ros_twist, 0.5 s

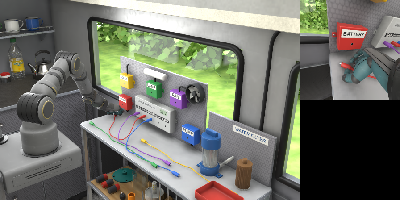R 571 299 8, 36 41 -84, 76 -65 1, 13, tips 14 21 91, 14 58 92, 5 37 62. Base. Camera -295 -1134 747, 57 74 -37, 79 -61 -1

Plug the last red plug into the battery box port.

twist: {linear: {x: 0.000, y: 0.001, z: -0.009}, angular: {x: 0.00, y: 0.00, z: 0.00}}
gripper: {position: 0.014}
thumb: {thumb_x: 0.000, thumb_y: 0.000, thumb_z: 0.000}
index: {index_x: 0.000, index_y: 0.000, index_z: 0.000}
middle: {middle_x: 0.000, middle_y: 0.000, middle_z: 0.000}
cmd_vel: {linear: {x: 0.000, y: 0.000}, angular: {z: 0.000}}
